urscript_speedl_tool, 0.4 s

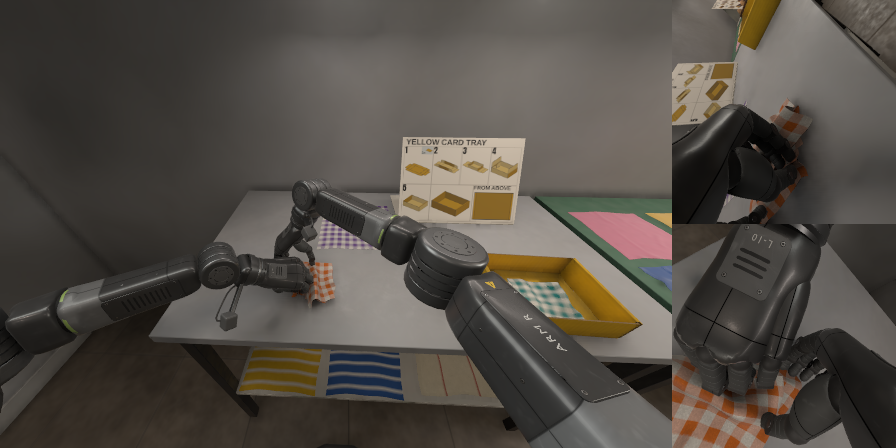R -102 478 420, 26 97 3, -96 26 -11, 52, tips 15 13 124, 21 80 125, 4 81 125, -12 81 121, -28 83 109. L -100 500 355, 11 92 38, -99 14 -5, 2, tips 15 -40 123, 21 -58 125, 4 -57 125, -12 -53 122, -28 -55 110. Base. Head 2 34. Camera 1355, 0 62 78, 100 0 0

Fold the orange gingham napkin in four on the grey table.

speedl(in_tool([-0.002, -0.021, 0.007, 0.00, 0.00, 0.00]), a=5) # right
rq_move(116) # right
set_thumb([0.000, 0.000, 0.000]) # right
set_index([0.000, 0.000, 0.000]) # right
set_middle([0.000, 0.000, 0.000]) # right
set_ring([0.000, 0.000, 0.000]) # right
set_little([0.000, 0.000, 0.000]) # right
speedl(in_tool([0.000, 0.000, 0.000, 0.00, 0.00, 0.00]), a=5) # left
rq_move(240) # left
set_thumb([0.000, 0.000, 0.000]) # left
set_index([0.000, 0.000, 0.000]) # left
set_middle([0.000, 0.000, 0.000]) # left
set_ring([0.000, 0.000, 0.000]) # left
set_little([0.000, 0.000, 0.000]) # left
set_base([0.000, 0.000, 0.000])
set_head([0.00, 0.00])
